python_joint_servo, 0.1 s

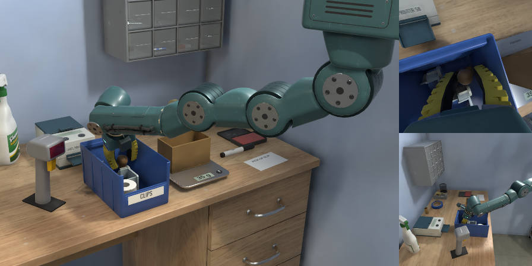R joints 2 60 8 12 -24 -69 35, 618 -161 62, 19 -39 -90, -52 -82 25, 37. Torso joints 247. Base. Camera -156 915 714, 41 -82 -39, -89 -45 3
arm.servo_j([0.027, 1.042, 0.133, 0.204, -0.427, -1.196, 0.610])
arm.gripper.move(0.037)
torso.move(0.247)
base.move(0.000, 0.000, 0.000)

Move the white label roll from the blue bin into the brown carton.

arm.servo_j([0.024, 0.985, 0.233, 0.259, -0.403, -1.303, 0.621])
torso.move(0.248)
